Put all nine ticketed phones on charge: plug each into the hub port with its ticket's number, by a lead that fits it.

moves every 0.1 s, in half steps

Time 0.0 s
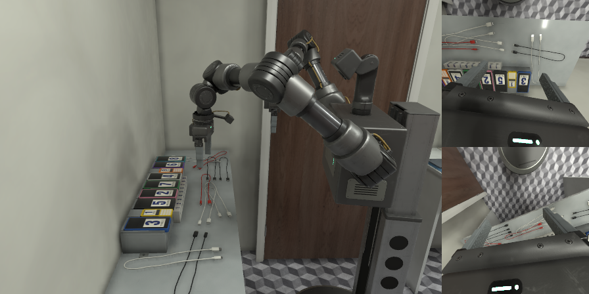C520 R558595566500600500481500402110e595510619 L487600490500600500481500402110e533525447

hold
R500496500 L500496500
R500490500e500490500 L500490500e500490500
R500480500e500478500 L500480500e500478500
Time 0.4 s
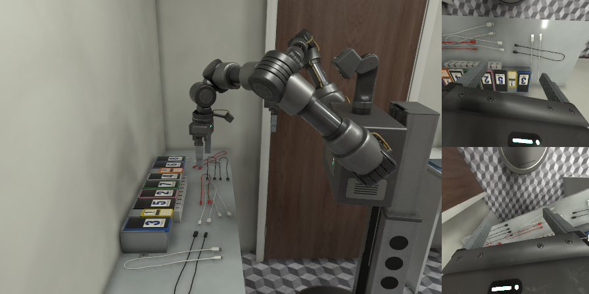C520 R558593566500600500481500402110e595509619 L487598490500600500481500402110e533524447

R502470500e498468500 L500470500e498468498
R502460500e500460500 L502460500e500460500
R500452500e502456500 L500452500e502456500
R500444500e506452498 L500444500e504452504
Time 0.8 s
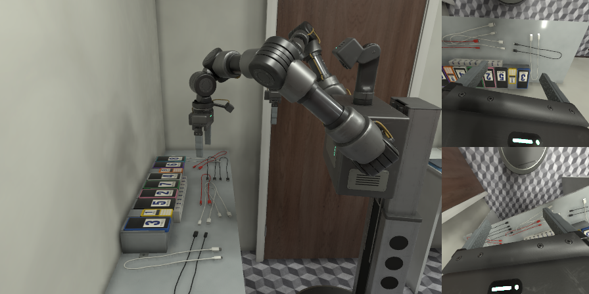C520 R558584566500600500481500402110e595501619 L487589490500600500481500402110e534516447

R500450498e504454498 L500450500e502454502
R500456498e500456500 L502456500e500456500
R500460500e498458500 L500458498e500458498
R500458500e500458502 L500458498e500458500
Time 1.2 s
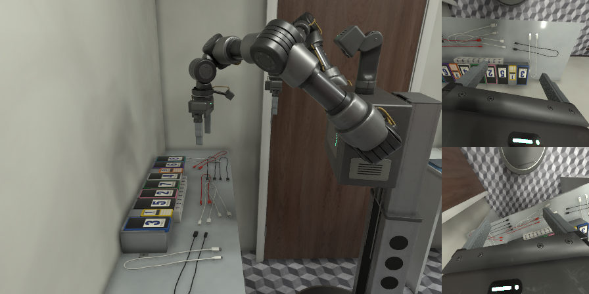C520 R558574566500600500481500402110e596492619 L487579490500600500481500402110e534507448

R500456500e500458500 L500456500e500458500
R500458500e498458500 L502458500e500458500
R500456500e500458500 L500458500e500456500
R502460500e500458500 L500460500e500458500
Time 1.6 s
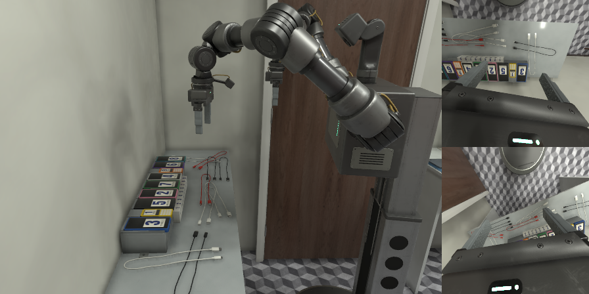C520 R558565566500600500481500402110e596483619 L487570490500600500481500402110e534498447

R500458500e500458500 L500456500e500458500
R500458500e500458500 L500456500e500458500
R500456500e500458500 L500456500e500458500
R500458500e498458500 L500460500e498458500
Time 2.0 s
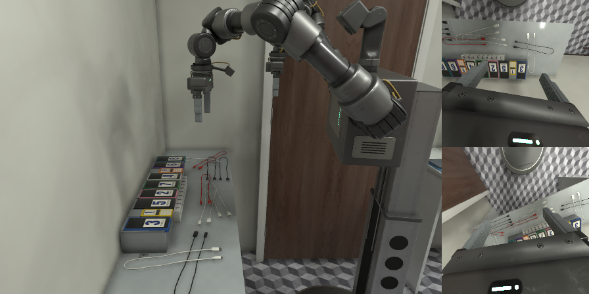C520 R558556566500600500481500402110e596474619 L487561490500600500481500402110e534489448

R500458500e500458500 L502460500e500458500
R500460500e500458500 L500460500e500458500
R500460500e500458500 L500458500e500458500
R502458500e500458500 L500458500e500458500
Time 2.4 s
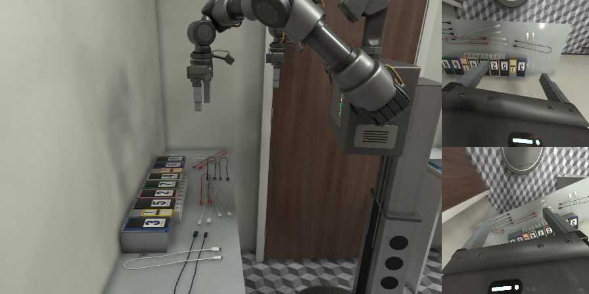C520 R558547566500600500481500402110e596465619 L487552490500600500481500402110e534480448

R502456500e500458500 L500458500e500458500
R500458500e498458500 L500458500e498458498
R500466500e494460500 L502464500e496462496
R500476500e494466500 L500476500e496468496
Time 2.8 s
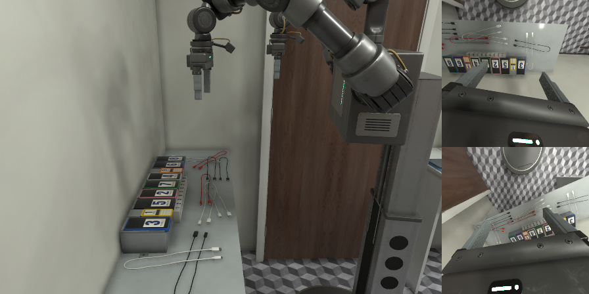C520 R558539566500600500481500402110e595456619 L487544490500600500481500402110e534471447

R500484500e496480500 L500486500e498480498
hold
R500498500 L500498500
hold
hold
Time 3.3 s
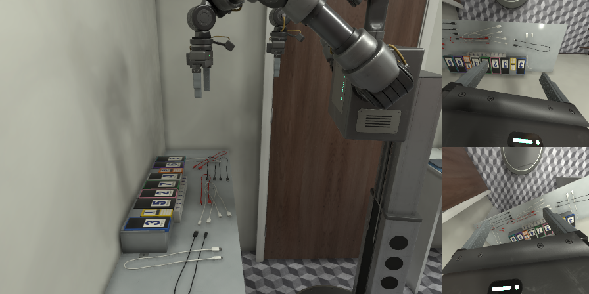C520 R558538566500600500481500402110e595454619 L487543490500600500481500402110e533469447

hold
R490522510500510498460
R477550519498520494460
R467574529496528492460
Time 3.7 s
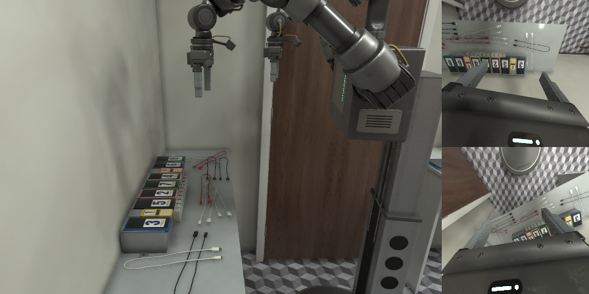C520 R555545569503600499472500404098e591456621 L487543490500600500481500402110e533469447

R458588536496534490460e441552521
R454594540496538490460e441558523
R456594538494538490460e445564528
R458592534494536492463
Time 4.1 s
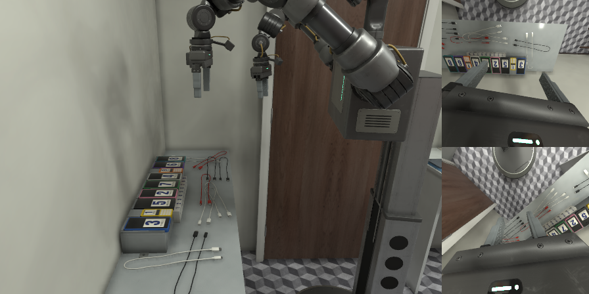C520 R546565577510599494447500415040e578469626 L486543490500600500481500402110e533469447

R458594534494538492500
R456594536494538492500
R454594538492538494500e466590539
R452594536492538494500e472596541
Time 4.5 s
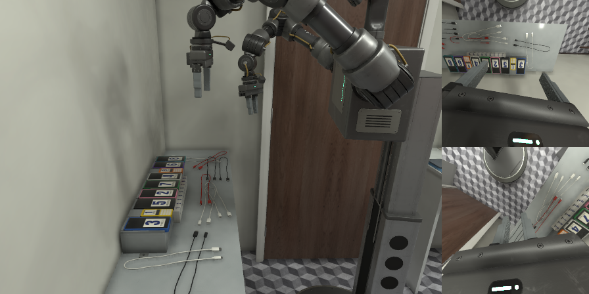C520 R537585584513598486426500433025e569486633 L487543490500600500481500402110e533469447

R454596536490538494500
R454594536490538496500
R454592534490538496500
R452592534490538496500
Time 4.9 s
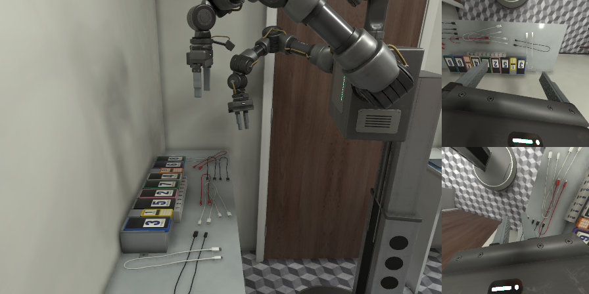C520 R527605592513596475410501456025e565505639 L487543490500600500481500402110e533469447

R450594534490538498500
R450594534490538498500
R450594536490538500500
R450594536490538500500
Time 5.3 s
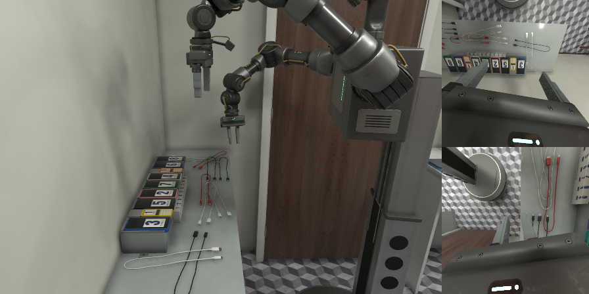C520 R517626600507594465402501482025e562523641 L487543490500600500481500402110e533469447

R450592536488538499500
R448592534488538501500
R448590534488538503500
R451588532490536504500
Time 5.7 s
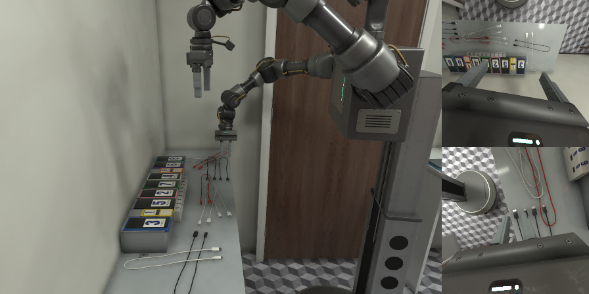C520 R507646607497590457400501509025e561541639 L487543490500600500481500402110e533469447

R453584530490534504500
R459574524492530504500
R465562520492526504500
R471546515494520504500
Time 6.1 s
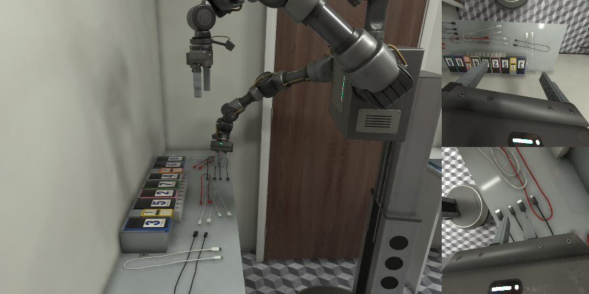C520 R499661613487587453404501530025e560558633 L487543490500600500481500402110e533469447

R480532509496514504500
R488516503
hold
hold
R498498498
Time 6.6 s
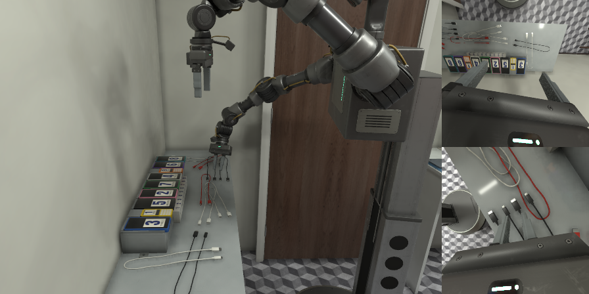C520 R497664614483587453406500534025e560564629 L487543490500600500481500402110e533469447

hold
R500498498500502500500
R502498500
R504500502 B502500501
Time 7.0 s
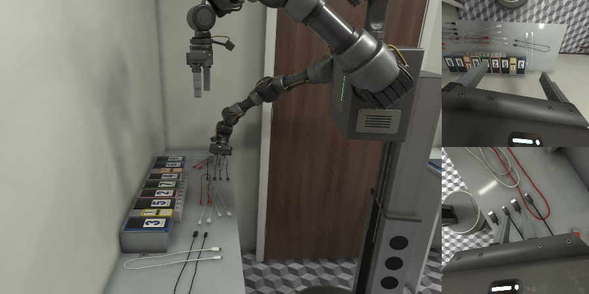C520 R497664614483587453406500534025e561563630 L487543490500600500481500402110e533469447

R508500500 L500500498 B504500501
R510500498 L498500496 B505500502
R512500501 B506500503
R516500501 L500500496 B507500503
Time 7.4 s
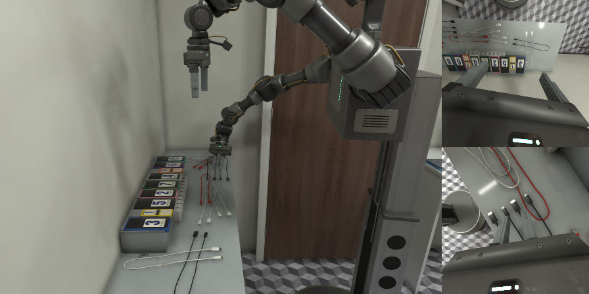C520 R497664613483587453406500534025e560563632 L484543489500600500482500402110e532469446

R520500501 B509500503
R524500501 L502500498500498500500 B510500504
R526500501500502500500 L500500498 B511500505
R528500503 B511500505
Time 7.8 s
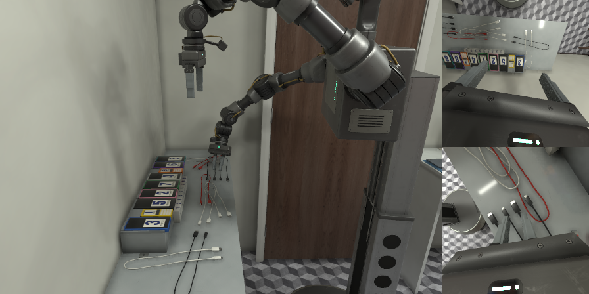C520 R496664613483587453406500534025e558561637 L480543488500600500484500401110e528469445

R532498503 L500500498 B512500505
R536498504500502500500 B514500505
R538500506 L502498498 B515500506
R540502506498502500500 L500500498 B515500506
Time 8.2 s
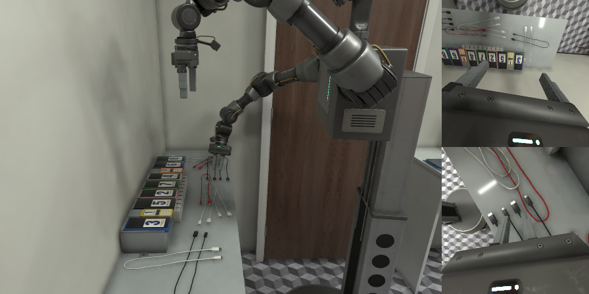C520 R496664613483587453406500533025e556559644 L475543486500600500485500401110e524469445

R538500504498502500500 B515500506
R540498504500502500500 L500500498 B516500506
R542498506500502500500 B517500507
R544500506500502500500 L500500496 B517500507
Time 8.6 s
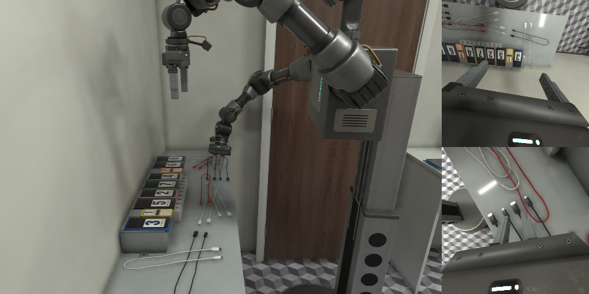C520 R496664612483587453406500533025e553558650 L469543484500600500487500401110e518469444

R544502506500502500500 B517500507
R546500506500504500500 B517500507
R546500506 B517500507
R544500506500502500500 B517500506
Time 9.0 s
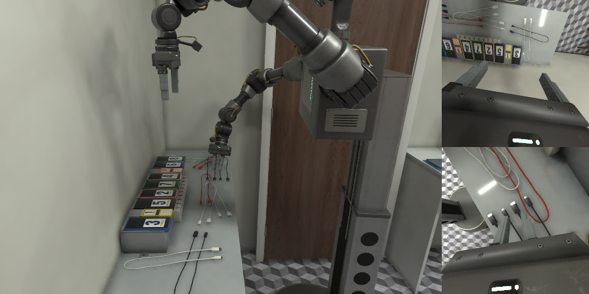C520 R496664612483587453406500533025e551557655 L462543482500600500489500401110e512469442

R542500508500502500500 B517500506
R540500508 L500500502 B516500506
R540500506498502498500 B515500507
R540500506 B515500506
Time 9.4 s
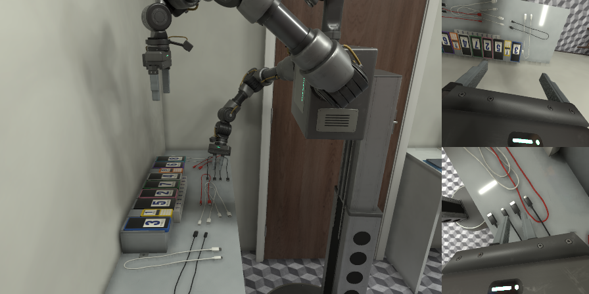C520 R496664613484587453406500533025e547556659 L456543480500600500491500400110e507469441

R538498506500504500500 B514500506
R538498506 B513500505
R534500506 B512500505
R532500505500502500500 L502498502 B512500504
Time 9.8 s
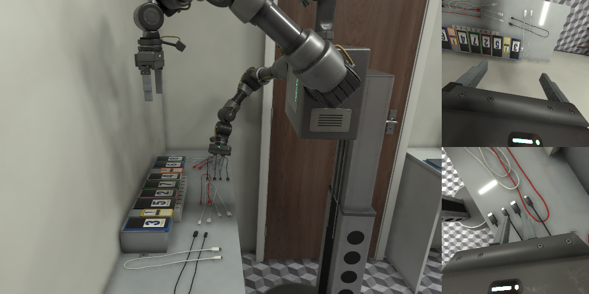C520 R496664613483587453406500533025e545555662 L451543478500600500493500400110e502469440

R528500505 B510500504
R524500505500502500500 L500500502 B509500504
R522500505 L500500502 B508500503
R520498503e510492506 B507500502
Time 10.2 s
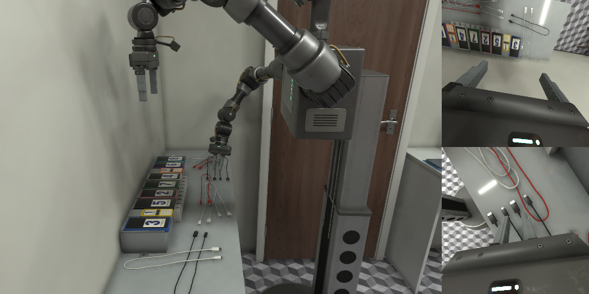C520 R497664613483587453406500533025e544554664 L447543478500600500494500400110e499469440

R516498503500502500500e506492504 L500500502 B505500502
R510500502 B504500502
R508500502 L500500502500502500500
R508500502 L500498504 B501500500
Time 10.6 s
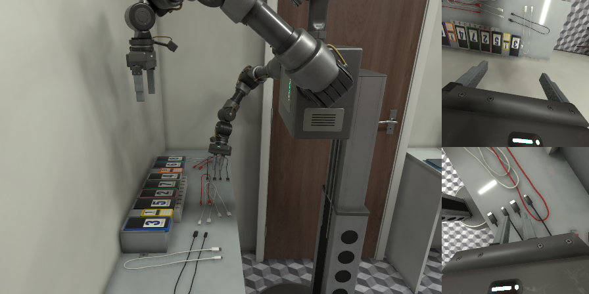C520 R497664613483587453406500534025e542553664 L445543477500600500493500400110e497469440

R506498502
L502498502
hold
hold
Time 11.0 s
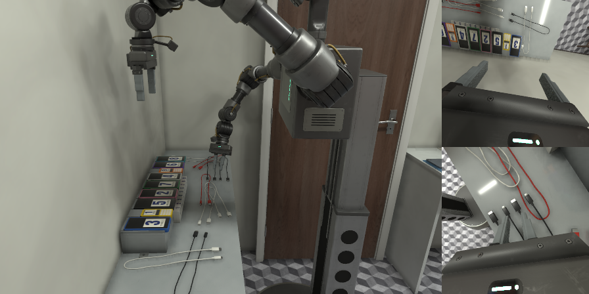C520 R497664614483587453406500534025e543553665 L446543478500600500493500400110e497469441

R494508490500488500496
R491516480500476500500
R487520475500470500500
R487520477500470500500
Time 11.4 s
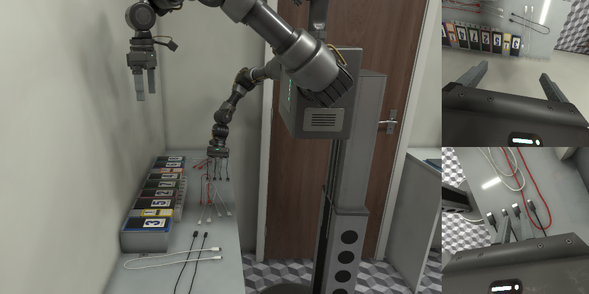C520 R495667610491587451402500518021e537555661 L446543478500600500493500400110e497469441

R489518479500474500500
R493518484500478500500
R496518490500486500500
R498516494500494500500
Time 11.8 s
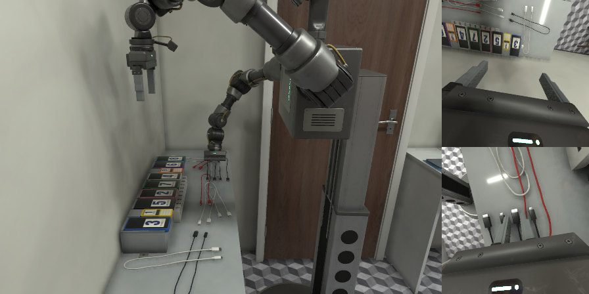C520 R494671607498587450400500504021e530558656 L445543478500600500493500400110e497469441

R500510498
hold
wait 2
R500500500
R500504500
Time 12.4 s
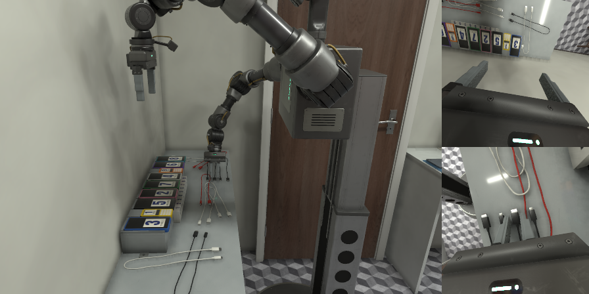C520 R494672607498587450400500504021e529559656 L446543478500600500493500400110e497469441

R500506500
R500506500
R500504500
R500504500
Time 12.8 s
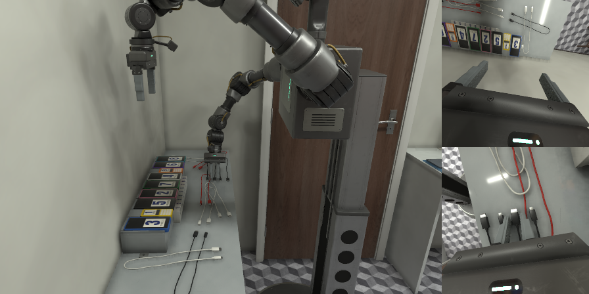C520 R494673607498587450400500504021e529560655 L445543478500600500493500400110e497469441

R500506500
R500506500
R500500500
hold
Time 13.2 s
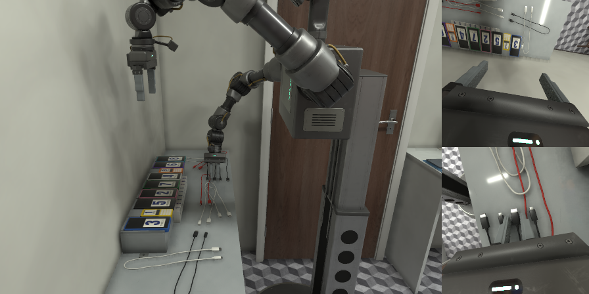C520 R494673607498587450400500504021e529560655 L446543478500600500493500400110e497469441

hold
hold
hold
hold
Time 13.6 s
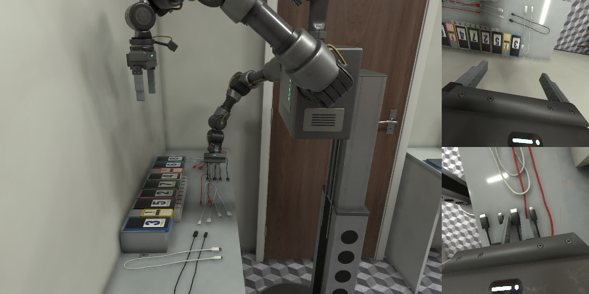C520 R494673607498587450400500504021e529560655 L446543478500600500493500400110e497469441

R500500500500500500479
hold
hold
hold
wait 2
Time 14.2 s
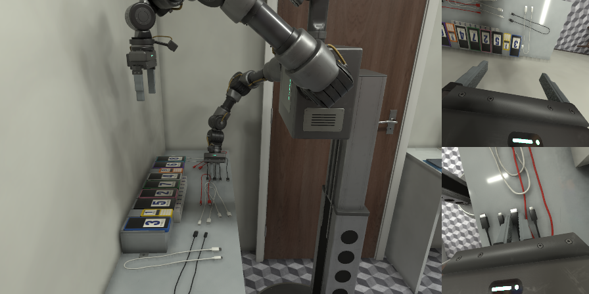C520 R494673607498587450400500504015e529560655 L446543478500600500493500400110e497469441

hold
hold
R500474500500504500500
R498448498500512500500
R494432490500530500500
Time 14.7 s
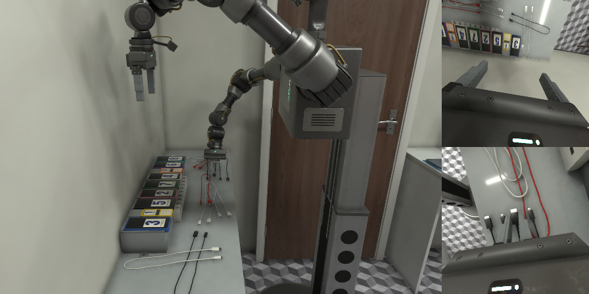C520 R493667607495587451401500510015e531557658 L445543478500600500493500400110e497469441

R491434476502546500500
R488452453504554498500
R485474429504554498500
R482490415504556498500
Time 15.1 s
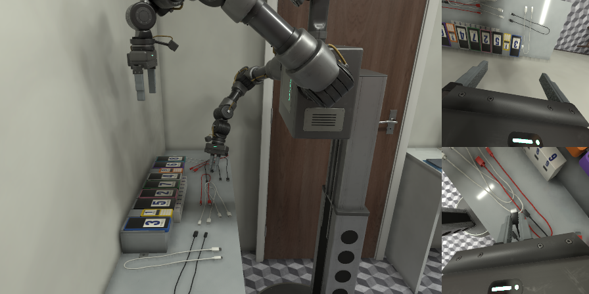C520 R491658595478588459412500547015e536554661 L446543478500600500493500400110e497469441

R478496409506556496500
R482498407506556496500e438534449
R482496407504558496500
R484498409504558494500
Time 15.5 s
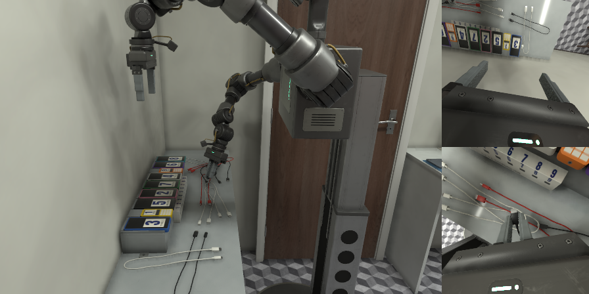C520 R487657576466590473439500579015e525561652 L445543478500600500493500400110e497468441

R484500413504556494500
R480506419502556496500
R473514433502556500500
R464526454500552506500
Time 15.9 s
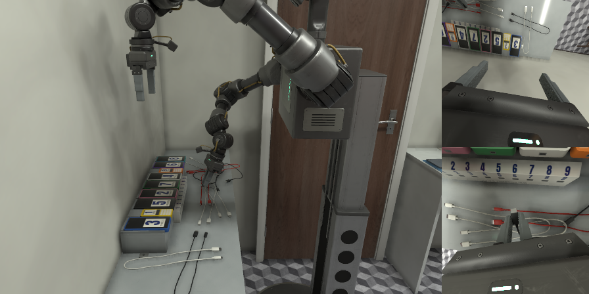C520 R482659560460591489474500597015e509570631 L445543478500600500493500400110e497468441

R459536478497546512500
R460538496497536514500
R460530504499528514500
R462518504500516508500
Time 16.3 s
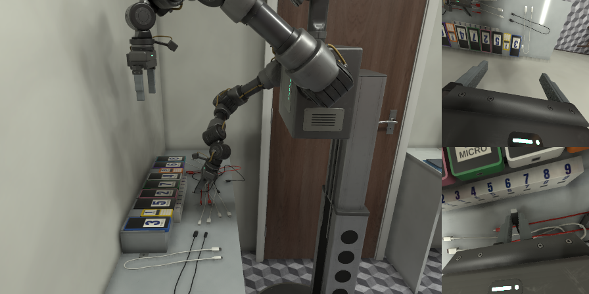C520 R473667559451587500499499600015e508578621 L446543478500600500493500400110e497468441

R470508501
R482500499
hold
hold
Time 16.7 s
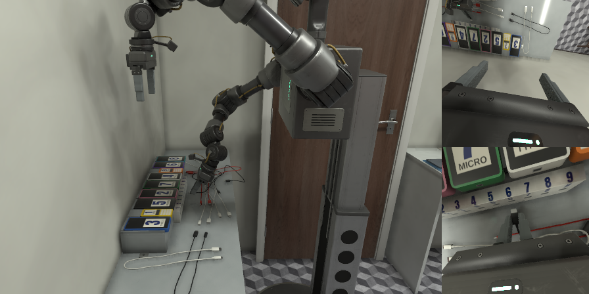C520 R470667559450587500499500600015e507578620 L445543478500600500493500400110e497468441

hold
hold
R500500500500502500500
hold
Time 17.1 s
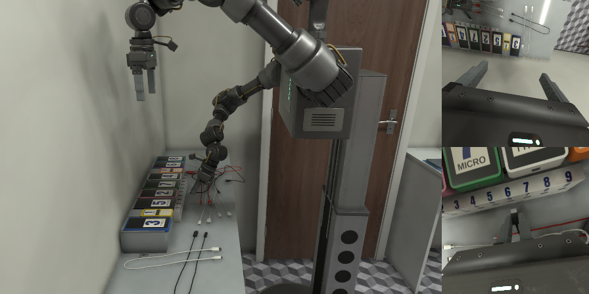C520 R470667559450587500500500600015e508578620 L445543478500600500493500400110e497468441

hold
hold
hold
R486502499e490492494
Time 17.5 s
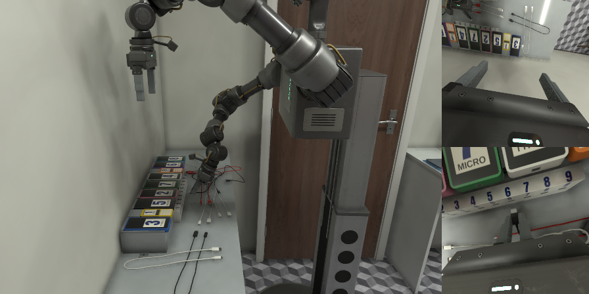C520 R470667559450587500500500600015e508579620 L446543478500600500493500400110e497468441

R474502497
R474500497
R484498497
R488498497
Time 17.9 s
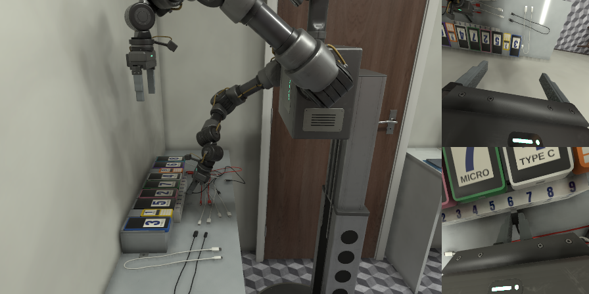C520 R465667559451587500500500600015e506577618 L445543478500600500493500400110e497469441

R486498499
R484498499
R478498499
R476500499
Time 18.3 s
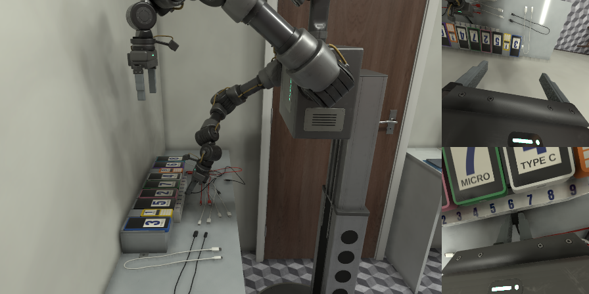C520 R464667559452588500500500600015e505577618 L446543478500600500493500400110e497469441

R472500501500500504500
hold
hold
R492500500
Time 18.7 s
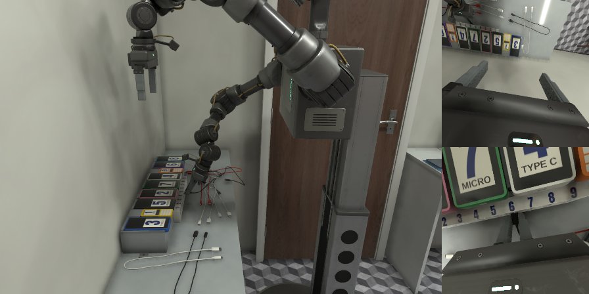C520 R463667559452588500500500600015e505577617 L446543478500600500493500400110e497469441

R502500500
R504500500
hold
hold
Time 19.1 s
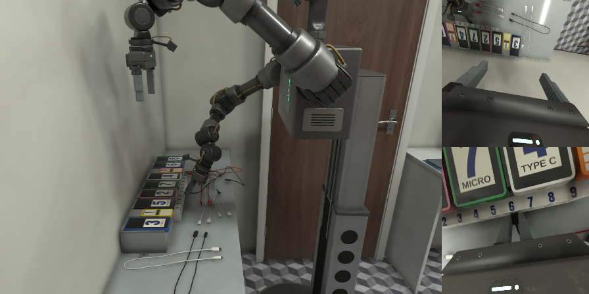C520 R463667559450587500500500600015e505577618 L445543478500600500493500400110e497469441

hold
hold
hold
hold
